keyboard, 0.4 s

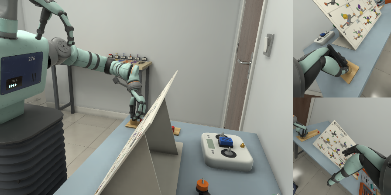R -245 45 599, -8 100 2, 96 8 -26, 81, tips 13 -10 103, 18 89 104, 3 90 105. L -39 364 828, -24 93 -28, -76 0 65, 8, tips 12 -29 104, 21 -48 105, 6 -50 104. Base. Camera 402, 1 32 95, 100 -4 0

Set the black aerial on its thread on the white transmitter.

L> d1 r20 x8 thumb 1 -2 0 middle 0 2 0
